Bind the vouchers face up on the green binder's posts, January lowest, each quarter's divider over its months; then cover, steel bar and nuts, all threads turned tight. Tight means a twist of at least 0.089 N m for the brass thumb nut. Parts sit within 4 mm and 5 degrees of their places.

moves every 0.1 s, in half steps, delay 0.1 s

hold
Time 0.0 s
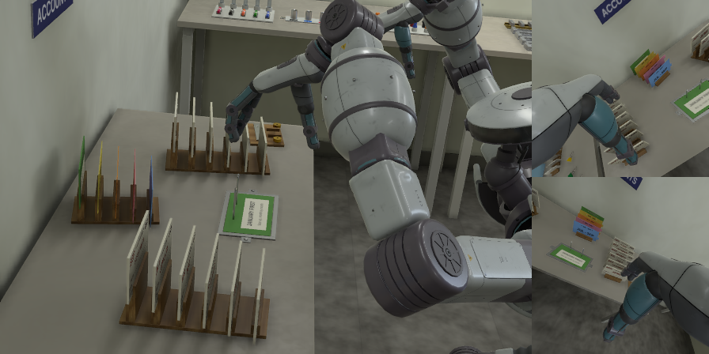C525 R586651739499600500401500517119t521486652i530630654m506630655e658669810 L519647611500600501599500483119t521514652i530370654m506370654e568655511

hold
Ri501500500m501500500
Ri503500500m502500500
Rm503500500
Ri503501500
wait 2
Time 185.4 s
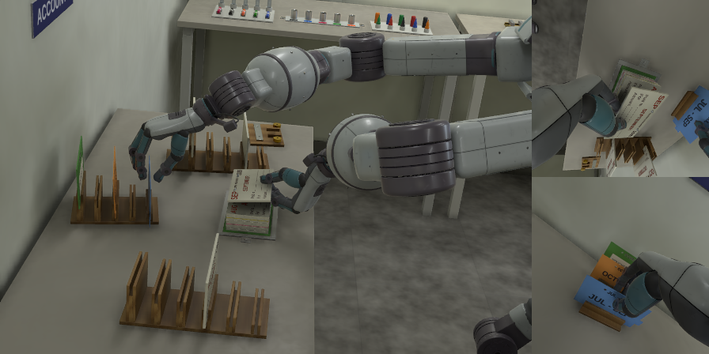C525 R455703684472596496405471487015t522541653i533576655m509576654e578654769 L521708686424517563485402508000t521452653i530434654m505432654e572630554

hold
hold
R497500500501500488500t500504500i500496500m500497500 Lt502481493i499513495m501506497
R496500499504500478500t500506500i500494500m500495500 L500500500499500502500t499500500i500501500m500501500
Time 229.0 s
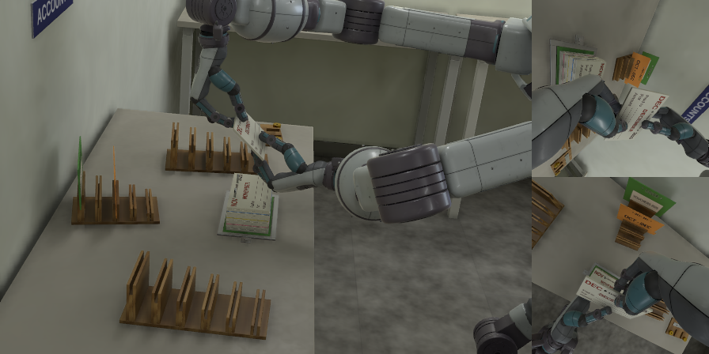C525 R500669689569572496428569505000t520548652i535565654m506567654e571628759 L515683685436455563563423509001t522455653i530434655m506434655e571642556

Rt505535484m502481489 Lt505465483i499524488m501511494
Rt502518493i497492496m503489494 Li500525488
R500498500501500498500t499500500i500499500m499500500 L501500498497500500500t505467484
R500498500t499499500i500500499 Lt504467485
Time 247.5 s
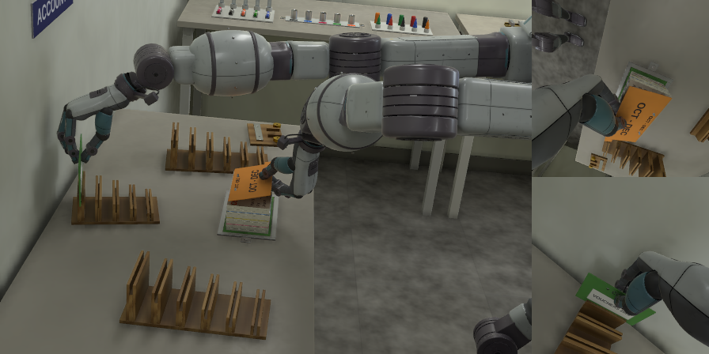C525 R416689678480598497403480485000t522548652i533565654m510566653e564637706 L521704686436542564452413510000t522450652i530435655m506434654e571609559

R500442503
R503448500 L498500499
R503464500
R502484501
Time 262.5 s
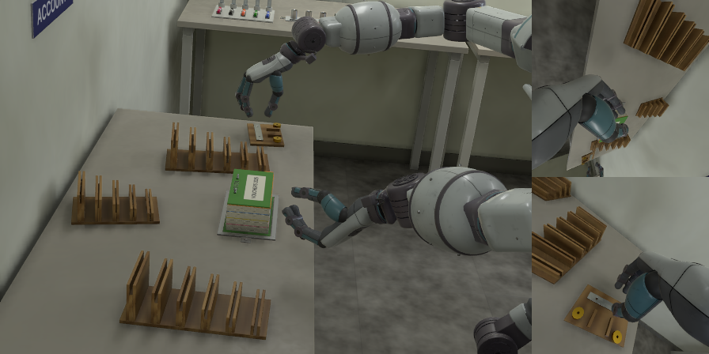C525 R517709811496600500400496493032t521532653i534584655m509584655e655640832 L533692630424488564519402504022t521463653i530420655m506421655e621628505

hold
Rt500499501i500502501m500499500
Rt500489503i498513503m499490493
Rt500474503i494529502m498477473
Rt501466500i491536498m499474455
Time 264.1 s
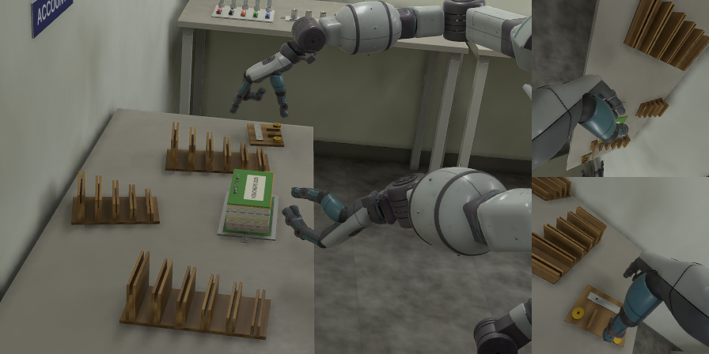C525 R517709811496600500400496493085t522486652i522629653m509555593e655640832 L533692630424488563519402504022t521463653i530420655m506421655e621628505

R500504500t500513501i500486501
R500506500t500512500i500489500
Rt500510500i500490500
R499504502501500498500t500510500i500490499
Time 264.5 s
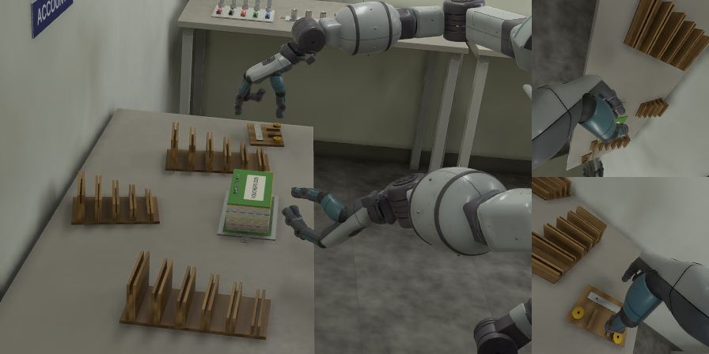C525 R517709811496600500400496493061t522502653i522612654m509555593e655640832 L533692630424488563519402504022t521463653i530420655m506421655e621628505

R499506502t500509499i500489493
R500506500t500510494i501489488
R500506500498500499500t501511487i502490484
R500504500t502511482i503491487
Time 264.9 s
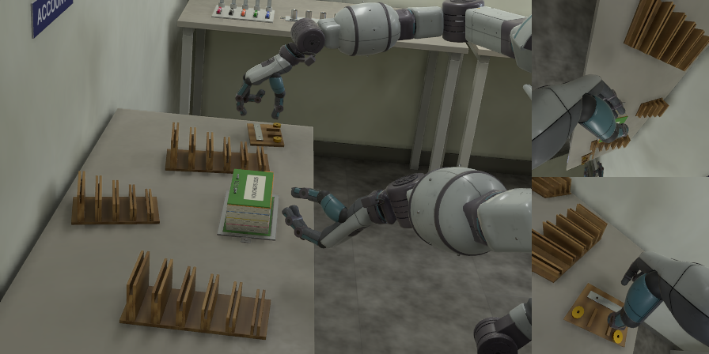C525 R517710811497600501400497493041t522514650i523597645m509555593e654640832 L533692630424488563519402504022t521463653i530420655m506421655e621628505

R500506500i502491493
R500506500t501506492i501491498
R500506500501500498500t500508497i500497500
R499506502t500509499i500497500
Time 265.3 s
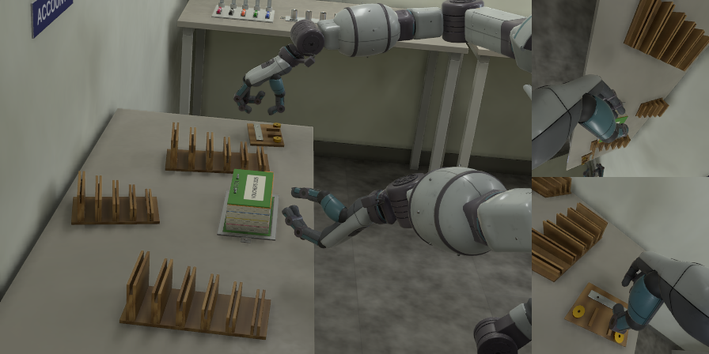C525 R517712811498600500400498493025t524525634i525585635m509555593e654641832 L533692630424488563519402504022t521463653i530420655m506421655e621628505

Rt500502500i501495498m500500499
R500506500t500495500i500498500m500499500
R500506500t500497500
R502506501t500502500m500500501
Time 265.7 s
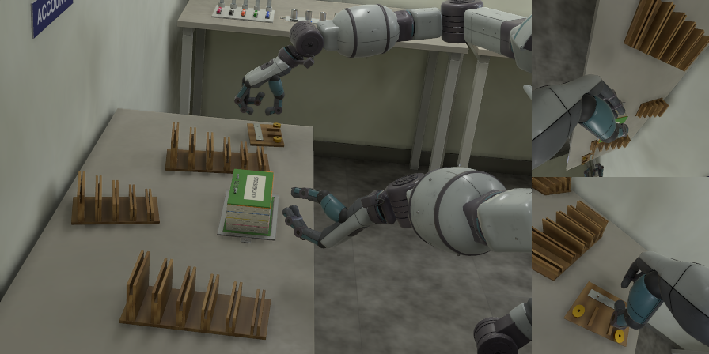C525 R517713811498600500400498493021t524527634i526582635m509554593e654641832 L533692630424488563519402504022t521463653i530420655m506421655e621628505

R499504502t500505500
R499504502500498497500i500499499
R500506500t501508497i501492497m500500497
R500506500t500501500i500501500m500500499
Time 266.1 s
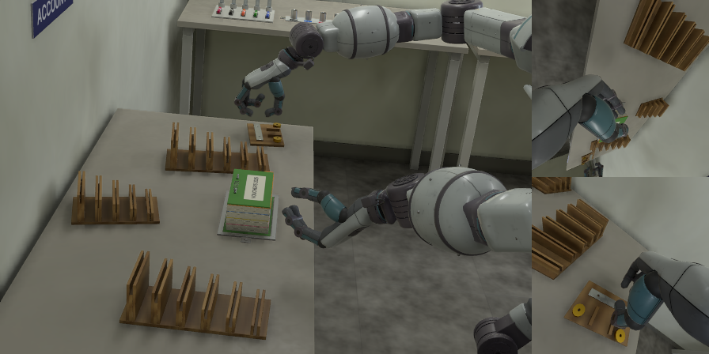C525 R517714812499600500400499492017t524531634i526583635m509554593e653642831 L533692630424488563519402504022t521463653i530420655m506421655e621628505

R500506500t500501500i500502501
R499504502t500498501m500500502
R499504502m500500501
R500506500
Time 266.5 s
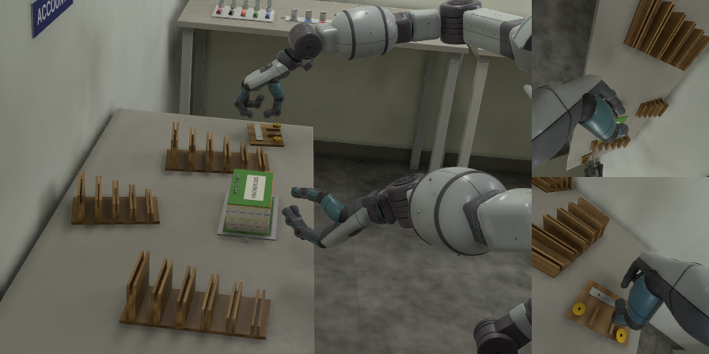C525 R516715812500600500400500492015t524533633i526583635m509554593e653642831 L533692630424488563519402504022t521463653i530420655m506421655e621628505

hold
hold
hold
R502514501
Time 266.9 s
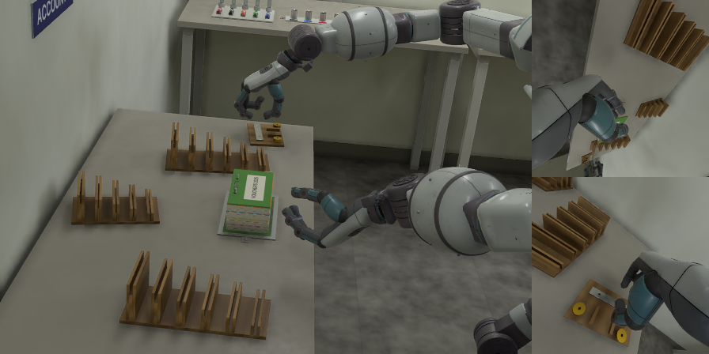C525 R516715812500600500400500492015t524533633i526583635m509554593e653642831 L533692630424488563519402504022t521463653i530420655m506421655e621628505

R502528501
R502546501
R499550502498500499500 L500500500
R502546501
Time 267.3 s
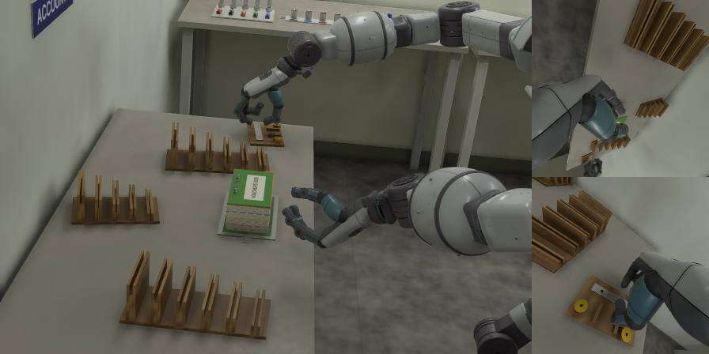C525 R517723812500600500400500492015t524533633i526583635m509554593e652644831 L533692630424488563519402504022t521463653i530420655m506421655e621628505

R500534500
R501522498
R500516500
R501514498501500498500
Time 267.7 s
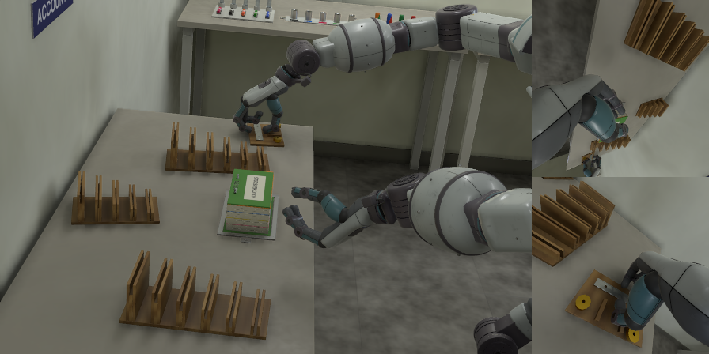C525 R516727812499600500400499492015t524533633i526582634m509554593e651646830 L533691630424488563519402504022t521463653i530420655m506421655e621628505

hold
Ri499502502
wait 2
Rt500503501i500499502
Rt500505501i500497502
Rt500505500
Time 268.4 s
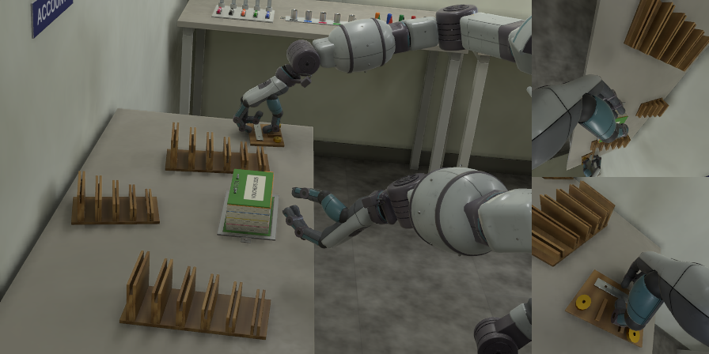C525 R516727812500600500400500492014t524534633i526582634m509554593e651646830 L533692630424488563519402504022t521463653i530420655m506421655e621628505

Ri500496501
Rt500497500i500496501
Ri500497501
Ri500497502
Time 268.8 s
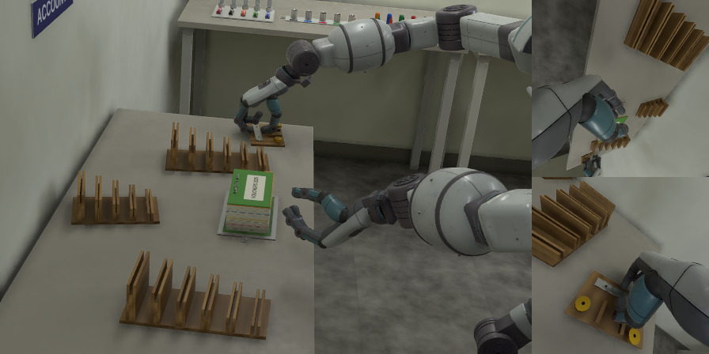C525 R516727812500600500400500492008t524537633i527576634m509554593e651646830 L533692630424488563519402504022t521463653i530420655m506421655e621628505

Ri500497502
Ri500497502
R503514502i500497501
Ri500496501
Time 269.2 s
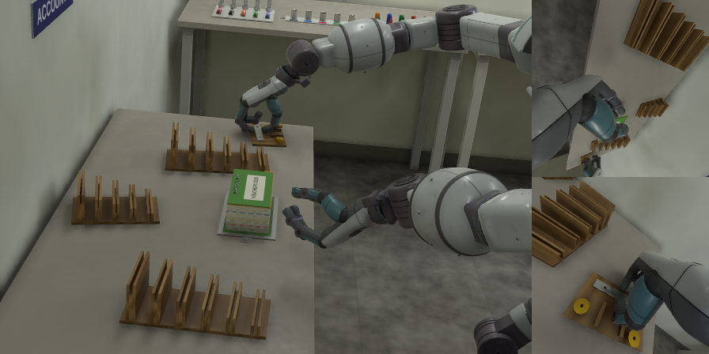C525 R516727812500600500400500492009t524534633i527573634m509554593e651646830 L533692630424488563519402504022t521463653i530420655m506421655e621628505

hold
Ri500497501
Ri500497501
Ri500497501
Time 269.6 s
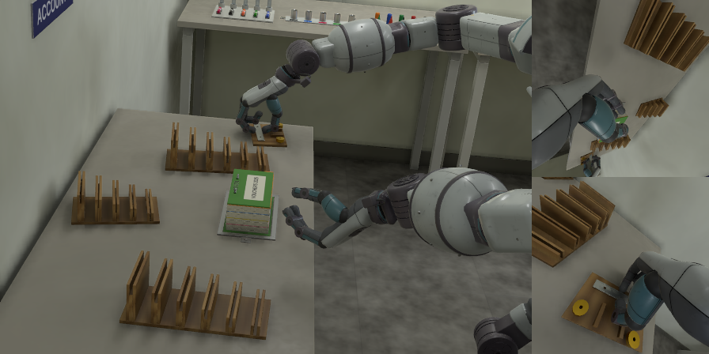C525 R516727812500600500400500492008t524534633i527569634m509554593e651646830 L533692630424488563519402504022t521463653i530420655m506421655e621628505

Rt500501500i500501501
Rt500504499i500499500m500500498
Rm500499496
R503512502
R502508501t500503499i500497499m500500496
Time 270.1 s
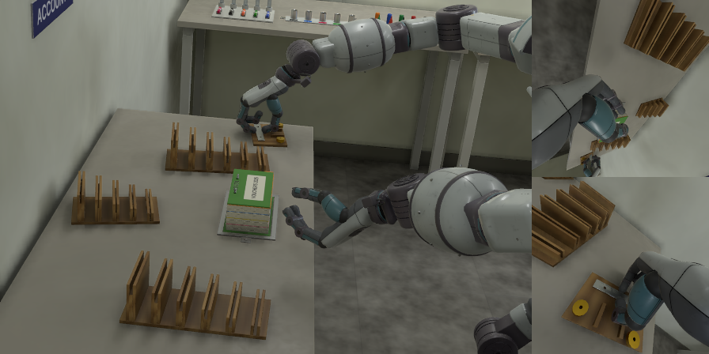C525 R516727812500600500400500492006t524536633i527570634m509554590e651646830 L533691630424488563519402504022t521463653i530420655m506421655e621628505

R502500501m500500496
R500492503t500503498i501495498m500500496
R499486502t500503498m500500496
R500478500t500505498i501492497m500500496
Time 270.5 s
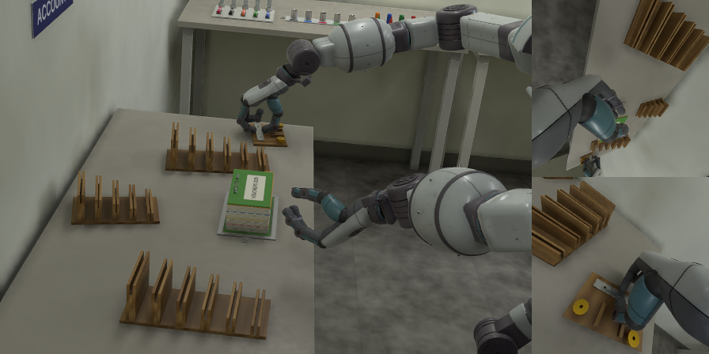C525 R517726812500600500400500492005t524537633i527570635m509554585e651645830 L533692630424488563519402504022t521463653i530420655m506421655e621628505

R501478498
R500480500m500500497e500488503
Le497494500
Rm500501497
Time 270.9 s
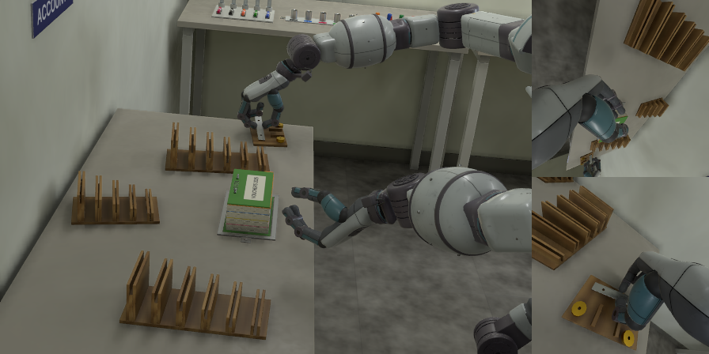C525 R517722812500600500400500492005t524536634i527570636m509554581e652644831 L533692630424488563519402504022t521463653i530420655m506421655e621628505

R500498500
hold
hold
R502494501
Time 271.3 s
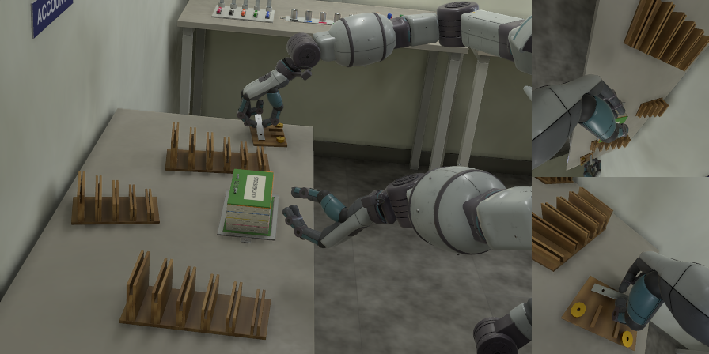C525 R517722812500600500400500492005t524536634i527570636m509555579e652644831 L533692630424488563519402504022t521463653i530420655m506421655e621627505

R504490501
R514486501
R528488498500502500500
R540490499
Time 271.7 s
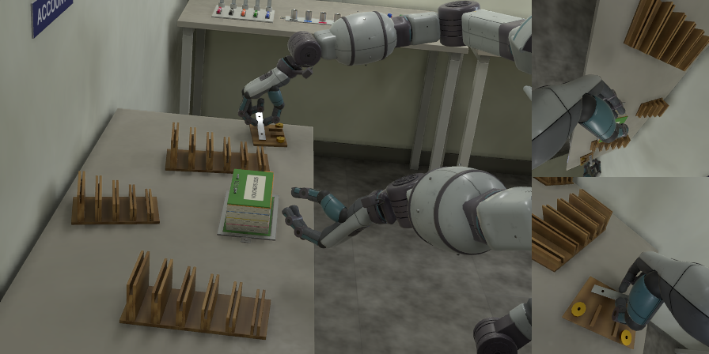C525 R518720812500600500400500492005t524536634i527570636m509555579e654642832 L533692630424488563519402504022t521463653i530420655m506421655e621627505

R544494497500502500500
R540498499
R533502499
R520510500
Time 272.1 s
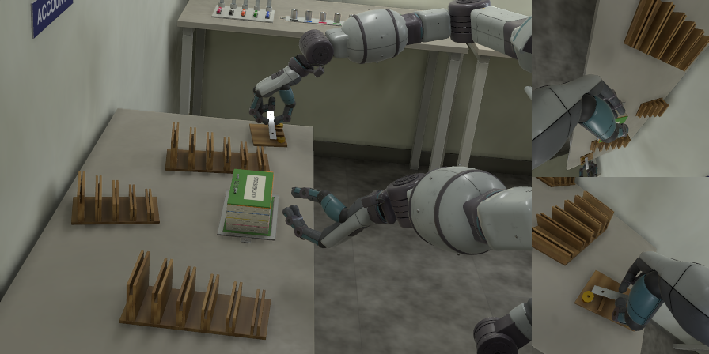C525 R527719812500600500400500494005t524536634i527570636m509555579e662640834 L533692630424488563519402504022t521463653i530420655m506421655e621627505

R508516499
R502518501
R500514503
hold
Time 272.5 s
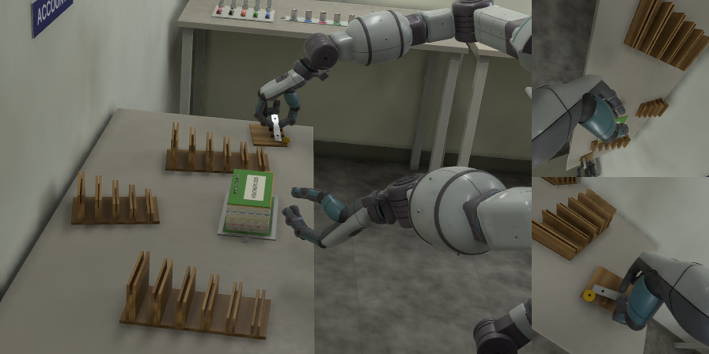C525 R528722812500600500400500494005t524536634i527570636m509555579e662640834 L533692630424488563519402504022t521463653i530420655m506421655e621627505

R501502498
hold
hold
hold
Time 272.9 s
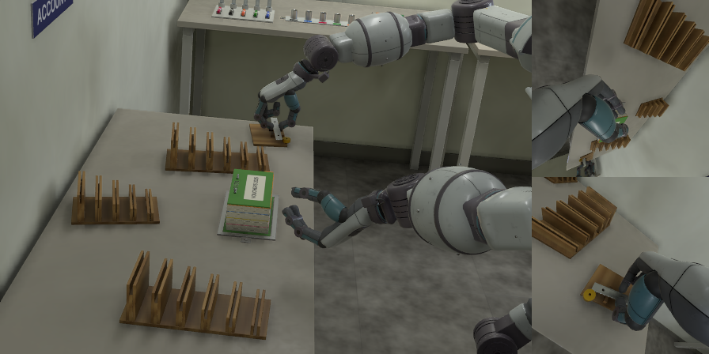C525 R529722812500600500400500494005t524536634i527570636m509555579e662640834 L533692630424488563519402504022t521463653i530420655m506421655e621627505

hold
R499500502500502500500t500503499i501496498
R499500502500504500500t501500500i500499500
R500500500500502500500t500499500i500501500
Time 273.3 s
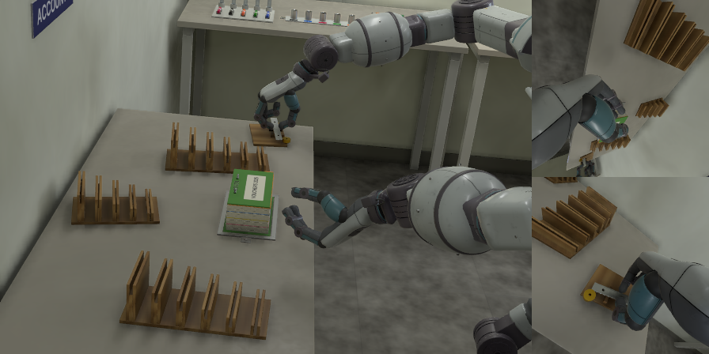C525 R528722812500600500400500495005t524536634i527569636m509555579e662640834 L533692630424488563519402504022t521463653i530420655m506421655e620627505

hold
R500500500500498500500t500498500i500502500
R500500500t500497500i499507500m500499506
R500496500t500495499i499511499m500500507
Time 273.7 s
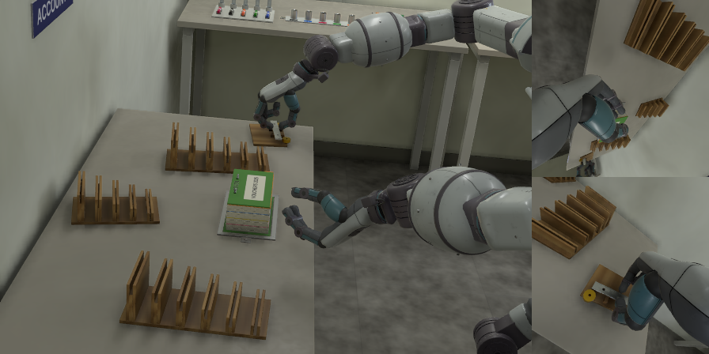C525 R528722812500600500400500494008t524535634i527571636m509555579e662640834 L533692630424488563519402504022t521463653i530420655m506421655e620627505

R500492500t500494500i499511499m500501509
R500480500t500497500m500500508
R500468500t500501500m500500506
R500450500m500500504
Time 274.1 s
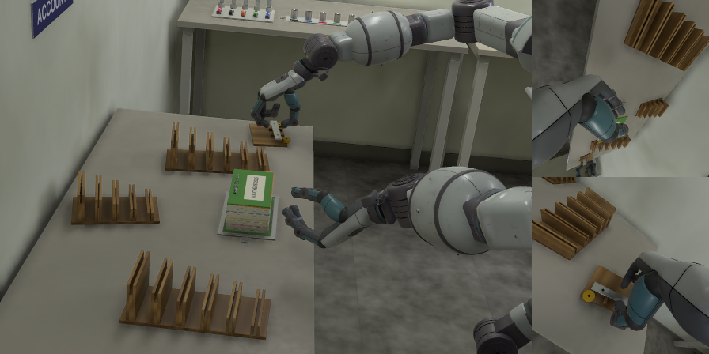C525 R528720812500600500400500494019t524529634i526583635m509554590e663639834 L533692630424488563519402504022t521463653i530420655m506421655e620627505

R500440500t500503499
R500444500t500502500
R498458499
R500480500t500501500
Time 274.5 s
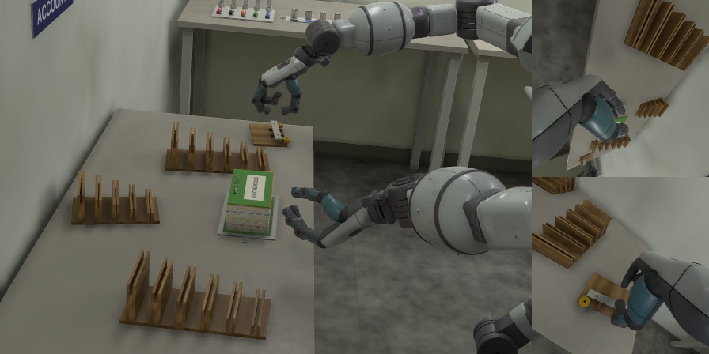C525 R529709812500600500400500494016t524532633i526583635m509555593e664637834 L533692630424488563519402504022t521463653i530420655m506421655e621627505

hold
hold
hold
Rt500499501i499502502m500500501
Rt500492510i499511512m499501514
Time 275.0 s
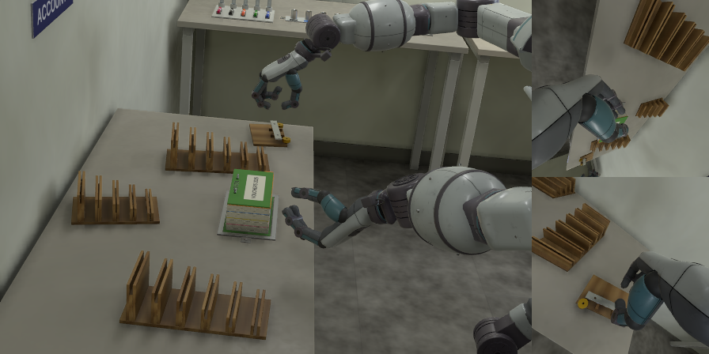C525 R528708812500600500400500494016t524533633i526583635m509555593e664637834 L533692630424488563519402504022t521463653i530420655m506421655e620627505

Rt501479519i501528520m498513539
Rt500462518i503539515m499548556
Rt498466509i506530506m501571545
Rt497475500i507514500m502553522
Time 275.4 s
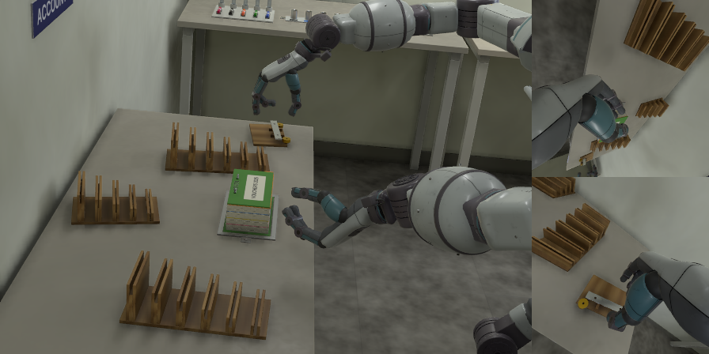C525 R528708812500600500400500494091t524498654i528623655m507596651e664637834 L533692630424488563519402504022t521463653i530420655m506421655e620627505

Rt497488498i506507499m502530503
Rm501513500
hold
Rm500505500
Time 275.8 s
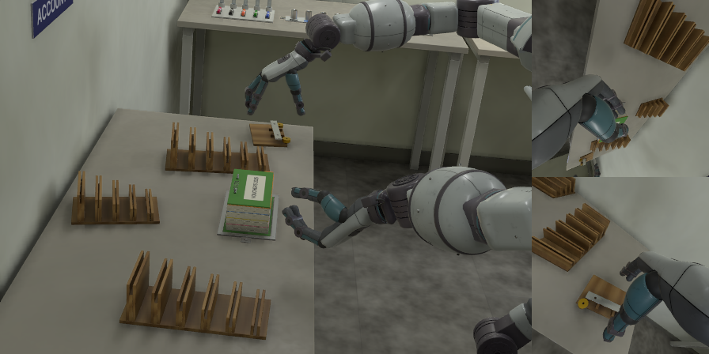C525 R528708812500600500400500494119t521486652i534630654m509629655e664637834 L533692630424488563519402504022t521463653i530420655m506421655e620627505

Rt500503501i500494501m500494500
Rt500506502i500491501m500489500
Rt500509501i500489500m500488500
R500502500502498501500t500511501i500490500m500490500
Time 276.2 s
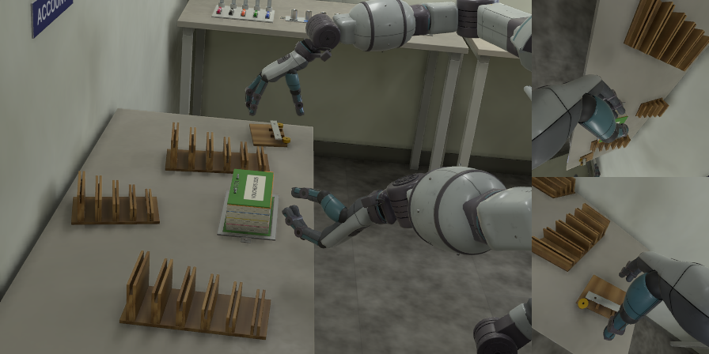C525 R528708812500600500400500494108t521492653i534620655m509620655e664637834 L533692630424488563519402504022t521463653i530420655m506421655e620627505

Rt500511500i500490500m500490500
R501502498t500510500i500490500m500490500
R501502498t500510500i500489500m500489500
R503504500502500501500t500510500i500489500m500489500
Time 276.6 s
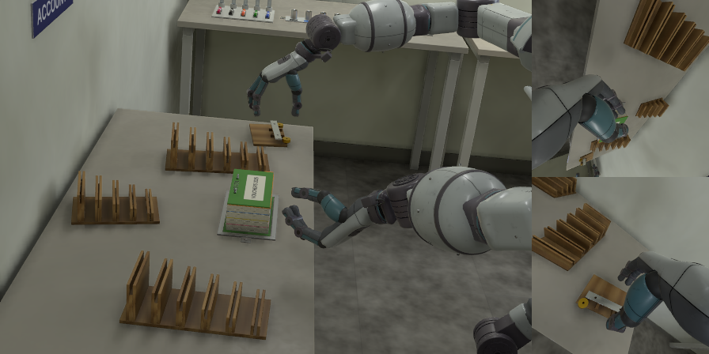C525 R529708812500600501400500493082t521505654i534607655m509607655e665637834 L533692630424488563519402504022t521463653i530420655m506421655e620627505

Rt500510500i500489500m500489500
R500502500t500509500i500489500m500489500
R501502498500498503500t500509500i500489500m500489500
R501504498t500509500i500489500m500489500
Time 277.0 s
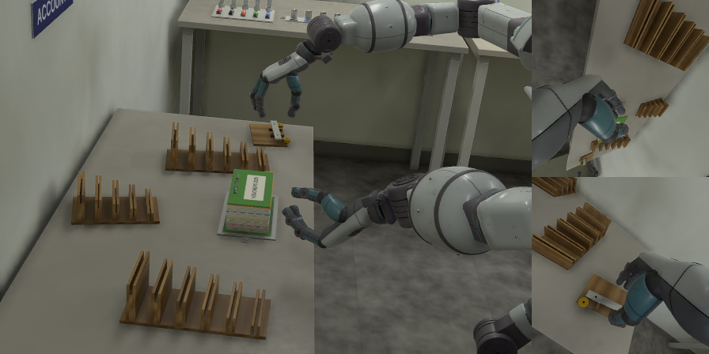C525 R529709812499600501400499493056t521517654i534593655m509593655e665637834 L533692630424488563519402504022t521463653i530420655m506421655e621627505

Rt500509500i500495500m500495500
R501502498t500510500i500495500m500494500
R501502498t500500499i500499500m500499500
R501504498502498501500t501508498i500493499m500493498
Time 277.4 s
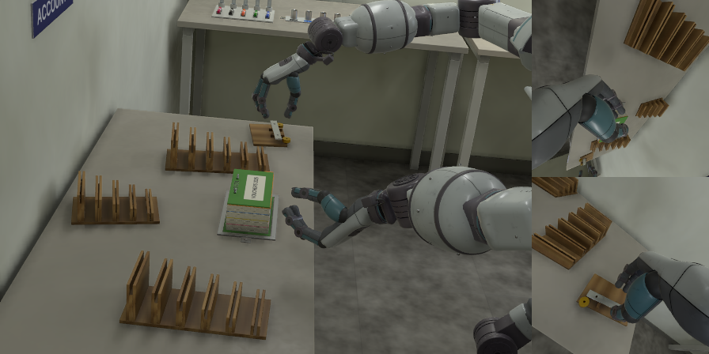C525 R529709811498600502400498493039t521527654i534586655m509586655e665637835 L533692630424488563519402504022t521463653i530420655m506421655e621627505

Rt500501500i500498500m500499500
Rt500504500
R500502500t500502501
R501504498502500501500t501511498i499495499m500495498
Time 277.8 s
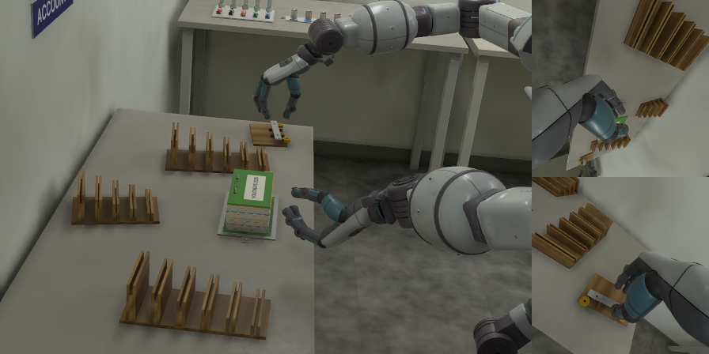C525 R529710811498600502400498492034t522530653i534584655m509584655e666637835 L533692630424488563519402504022t521463653i530420655m506421655e621627505

R503504500t500501500i500501500m500500499
R503502500t499500500i500501500m500501500
R502502501500498500500
R500504500502498501500
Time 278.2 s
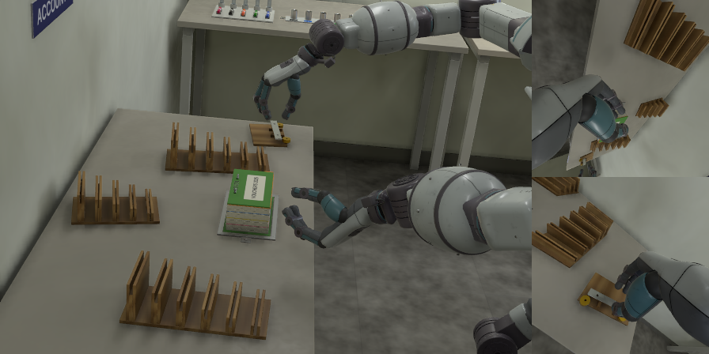C525 R530710811497600503400497491031t521532653i533584654m509584654e666637835 L533692630424488563519402504022t521463653i530420655m506421655e621627505

R500504500
R501504498
hold
hold
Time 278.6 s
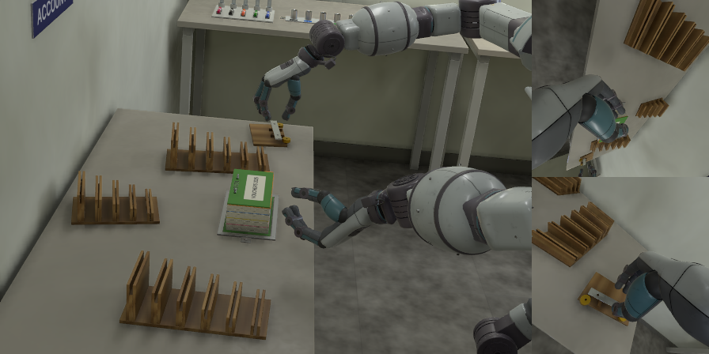C525 R530711811497600504400497491031t521532653i533584654m509584654e666637835 L533692630424488563519402504022t521463653i530420655m506421655e620627505

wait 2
R498510499500498500500
R497520498
R497532498
R496538499
